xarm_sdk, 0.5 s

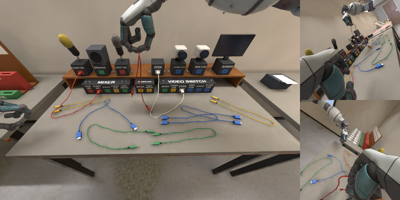R 649 46 337, -1 0 -100, -3 100 0, 0, tips 25 50 133, 28 66 135, 9 56 78. L 494 539 108, 30 -39 -87, -52 70 -49, 12, tips 24 -35 133, 26 -81 135, 9 -54 93. Base. Head 0 45. Camera 247 0 480, 71 0 -71, 0 -100 0
right.set_servo_cartesian([648.6, 46.0, 337.4, 179.8, -0.3, -178.5])
right.set_gripper_position(0)
right.move_thumb(24.9, 49.5, 132.9)
right.move_index(28.2, 65.6, 134.7)
right.move_middle(8.6, 55.8, 78.4)
left.set_servo_cartesian([494.4, 539.1, 108.3, -150.6, 0.3, -143.0])
left.set_gripper_position(84)
left.move_thumb(24.3, -35.5, 133.1)
left.move_index(26.2, -81.1, 134.8)
left.move_middle(8.8, -54.3, 93.3)
base.move(0.0, 0.0, 0.0)
head.move(0.0, 45.0)

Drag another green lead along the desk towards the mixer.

right.set_servo_cartesian([646.1, 79.1, 299.2, 179.7, -0.2, -178.5])
right.set_gripper_position(2)
right.move_thumb(27.1, 68.8, 121.5)
right.move_index(31.5, 47.4, 123.3)
right.move_middle(8.6, 55.9, 79.0)
left.set_servo_cartesian([488.8, 559.1, 106.4, -149.9, 0.4, -141.5])
left.set_gripper_position(87)
left.move_thumb(24.0, -34.7, 132.4)
left.move_index(26.2, -81.3, 134.8)
left.move_middle(8.8, -55.0, 92.8)
base.move(-0.1, 0.0, 0.0)
